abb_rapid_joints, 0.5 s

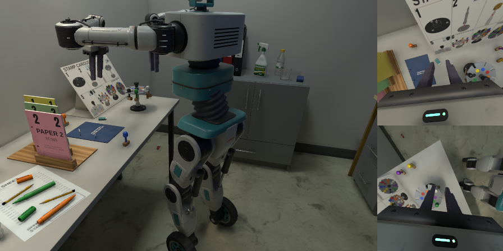R joints 103 19 -98 97 -78 85 -6, 430 -38 992, -1 0 -100, -99 13 1, 32. L joints 91 49 -86 98 82 -91 70, 520 267 988, 16 6 -98, 37 -93 0, 38. Torso joints 387. Base. Camera -627 837 1313, 60 -67 -44, -74 -68 2
T_ROB_R: MoveAbsJ [102.8,19.1,-98.3,97.0,-78.1,84.8,-6.3], vmax, fine, tool0;
T_ROB_R: g_MoveTo 31.5;
T_ROB_L: MoveAbsJ [91.3,49.3,-86.1,98.1,82.3,-91.2,70.0], vmax, fine, tool0;
T_ROB_L: g_MoveTo 37.5;
Set_torso [386.8];
Set_base [0.0,0.0,0.0];

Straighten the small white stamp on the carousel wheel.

T_ROB_R: MoveAbsJ [96.9,11.0,-101.0,88.1,-83.0,80.3,-7.4], vmax, fine, tool0;
T_ROB_L: MoveAbsJ [86.7,56.0,-84.5,77.1,87.8,-88.3,-7.3], vmax, fine, tool0;
